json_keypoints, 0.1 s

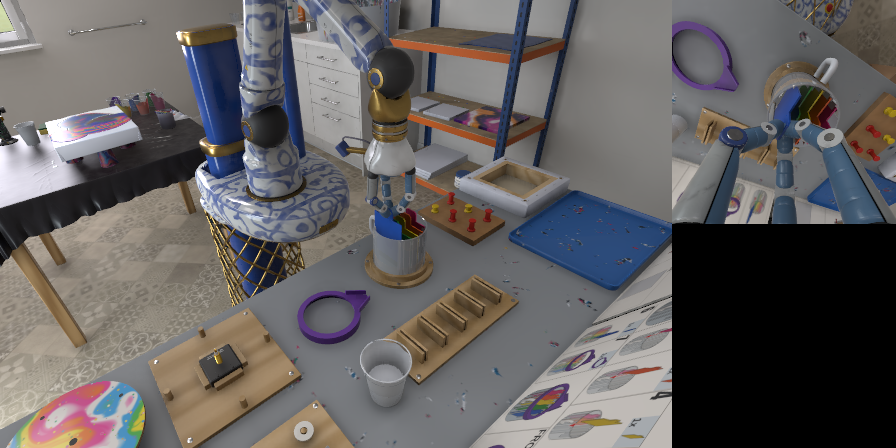R 439 33 160, 0 0 -100, 6 100 0, 0, tips 0 -8 146, 5 4 145, -5 4 145. Camera 887 -426 570, -66 49 -56, 63 77 -7
{"arm": {"points": [440.0, 33.1, 280.3, 438.8, 23.1, 160.4, 440.1, 43.1, 160.3], "thumb": [0.0, -7.8, 145.8], "index": [4.8, 4.2, 145.3], "middle": [-5.2, 4.4, 145.3]}}

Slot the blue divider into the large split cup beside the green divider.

{"arm": {"points": [438.6, 32.7, 261.1, 436.8, 5.0, 141.1, 440.4, 60.4, 141.1], "thumb": [0.0, 19.7, 126.4], "index": [-25.2, -14.8, 116.3], "middle": [25.4, -14.6, 115.3]}}
